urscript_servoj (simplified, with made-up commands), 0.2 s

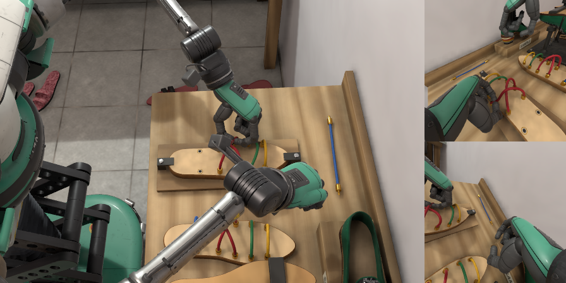R joints 127 43 -106 87 104 -55 6, 622 -128 997, 1 0 -100, 80 60 0, 8, tips 18 31 106, 18 63 108, 6 43 74, -10 40 66, -22 39 59. L joints 107 53 -95 111 84 -44 52, 532 41 913, -15 -42 -89, -95 33 0, 0, tips 19 -36 104, 20 -50 105, 7 -44 62, -10 -43 56, -22 -42 51. Torso joints 169. Base. Camera 512 -521 1813, -3 54 -84, 100 0 -3
right: servoj([2.2228, 0.7481, -1.8489, 1.5190, 1.8096, -0.9664, 0.1115])
right: rq_move(234)
right: set_thumb([0.018, 0.031, 0.106])
right: set_index([0.018, 0.063, 0.108])
right: set_middle([0.006, 0.043, 0.074])
right: set_ring([-0.010, 0.040, 0.066])
right: set_little([-0.022, 0.039, 0.059])
left: servoj([1.8753, 0.9187, -1.6642, 1.9404, 1.4613, -0.7660, 0.9113])
left: rq_move(255)
left: set_thumb([0.019, -0.036, 0.104])
left: set_index([0.020, -0.050, 0.105])
left: set_middle([0.007, -0.044, 0.062])
left: set_ring([-0.010, -0.043, 0.056])
left: set_little([-0.022, -0.042, 0.051])
set_torso([0.169])
set_base([0.000, 0.000, 0.0000])

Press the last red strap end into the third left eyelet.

right: servoj([2.2177, 0.7331, -1.8473, 1.4981, 1.8146, -0.9693, 0.1043])
right: set_thumb([0.017, 0.030, 0.106])
right: set_little([-0.021, 0.040, 0.059])
left: servoj([1.8641, 0.9185, -1.6697, 1.9146, 1.4792, -0.7761, 0.8856])
left: set_thumb([0.018, -0.044, 0.103])
left: set_index([0.020, -0.046, 0.105])
left: set_middle([0.007, -0.044, 0.063])
left: set_ring([-0.011, -0.043, 0.056])
left: set_little([-0.021, -0.041, 0.051])
set_torso([0.168])
set_base([0.000, 0.000, 0.0003])
